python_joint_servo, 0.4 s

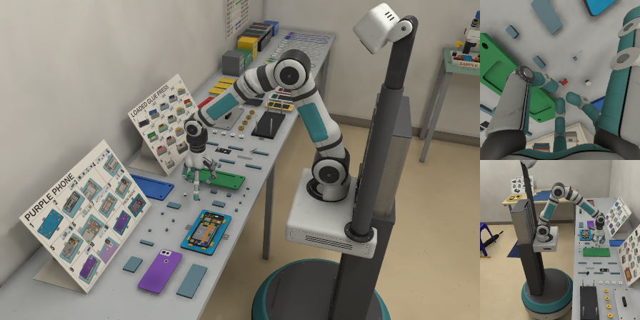R joints 0 20 113 1 48 3, 540 6 49, -1 1 -100, 100 -5 -1, 21, tips 0 -19 133, 113 -37 129, 10 15 132, -11 15 133, -110 -36 131. Torso joints 521. Base. Camera 33 1184 1033, 23 -79 -57, -96 -29 1
arm.servo_j([-0.007, 0.348, 1.967, 0.014, 0.832, 0.045])
arm.gripper.move(0.021)
arm.move_thumb(0.000, -0.019, 0.133)
arm.move_index(0.113, -0.037, 0.129)
arm.move_middle(0.010, 0.015, 0.132)
arm.move_ring(-0.011, 0.015, 0.133)
arm.move_little(-0.110, -0.036, 0.131)
torso.move(0.521)
base.move(0.000, 0.000, 0.000)

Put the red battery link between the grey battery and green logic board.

arm.servo_j([0.021, 0.395, 1.946, 0.000, 0.800, 0.026])
arm.move_middle(0.011, 0.015, 0.132)
arm.move_ring(-0.010, 0.015, 0.133)
arm.move_little(-0.114, -0.037, 0.128)
